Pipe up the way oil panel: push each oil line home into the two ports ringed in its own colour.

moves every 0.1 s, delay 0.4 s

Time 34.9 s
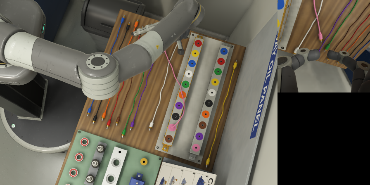C577 R525828383481598506403482485015t500480658i530624657m500518660r470625657e472722316

R501503498500496500500t500497500m500503500
R501507497500492500500
R501511495500488500500
R502514494500484500500
R502515494500483500500
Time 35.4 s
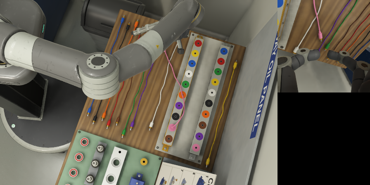C577 R525828383481598506403483483016t500480658i530624657m500518660r470625657e472723316

R501515494500483500500
R501516493500482499500e503517499
R501515493500482499500e503518499
R501515493499482500500
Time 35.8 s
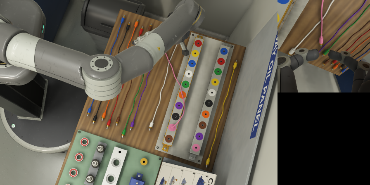C577 R526834380480598502409482462021t500477658i530624657m500521660r470625657e473729316

R502515494499483500500
R501516495500486500500
R500516496500489499500
R500515497500494499500
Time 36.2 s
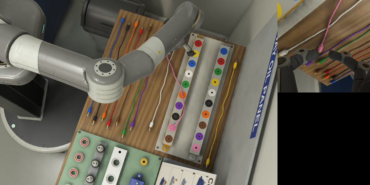C577 R526841377481598496424482438021t500477658i530624657m500521660r470625657e475736316

R500513499500498500500
R500508500
hold
Rt500498502
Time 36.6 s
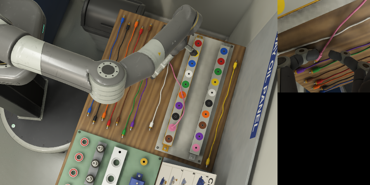C577 R527848375482598493436483426021t500477658i530624657m500521660r470625657e475741316

Rt500503502m500496500
Rt500504502m500495500
Rm500495500
Rt500503501m500495500
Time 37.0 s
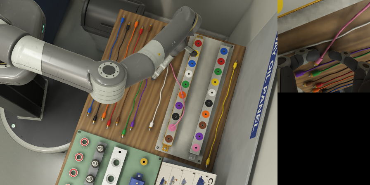C577 R527850375482598493436483425020t500478656i530624657m500521660r470625657e475742316

Rt500503501m500495500
Rm500495500
Rt500503501m500495500
Rt500503501m500495500
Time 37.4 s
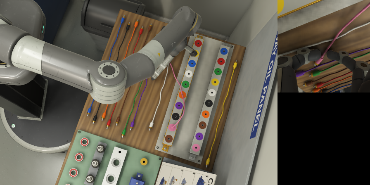C577 R527850376483598493436483425011t500482657i530624657m500516660r470625657e475742316

Rt500503501m500495500
Rt500503501m500495500
Rt500504501m500495500
Rt500504500m500494499
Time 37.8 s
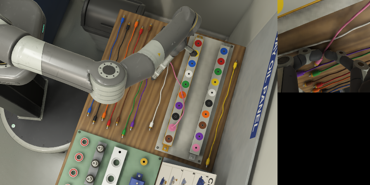C577 R527850375482598493436483425002t500485657i530624657m500510660r470625657e475742316

Rt500501500m500498499
Rt500503498i500498502m500493496r500498502
Rt500507496i500494505m500487492r500494505
Rt500509494i500493506m500483489r500493506
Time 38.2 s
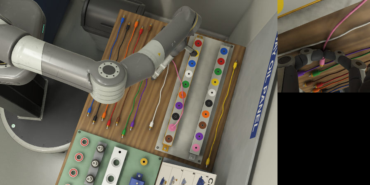C577 R527850375482598493436483425000t500487658i530624657m500508662r470625657e475742316

Rt500509495i500492506r500493506
Ri500492506r500492506
Ri500492506m500484490r500492506
R499501499i500492505r500492506
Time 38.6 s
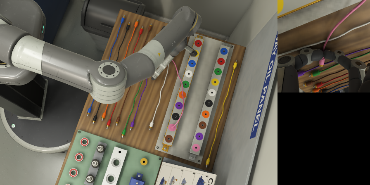C577 R527850375482598493436483425000t500487658i530620661m500507661r470620661e475742316

R499499499i500492505r500492505
R499495499i500492505e499499498
R500490499i500492505r500497502e498498496
R500484500i500492505r500495503e498492497
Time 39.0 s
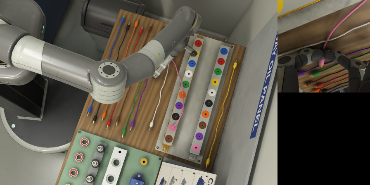C577 R527850375482598493436483425000t500487658i530611668m500507661r470612668e475742316

R500479501i500493504
R500478500r500497501
R500481500r500499500
R500489500r500498501
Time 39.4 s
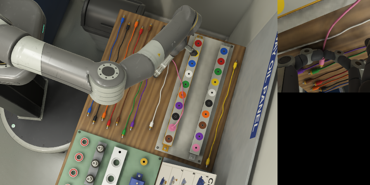C577 R527845375482598493436483425000t500487658i530601673m500507661r470606671e475740315

Ri500499500r500496502
hold
Ri500499500
R500499499i500498500r500497501
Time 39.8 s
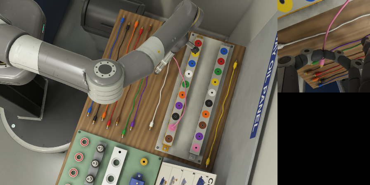C577 R527838375482598492436483425000t500487658i530597676m500507661r470601674e474734315

R500490497498501499500
R501479493496503497500r500497501
R502467489493505496500e495471502
R503458485490507495500e493463505
R505455480489508494500e491460506
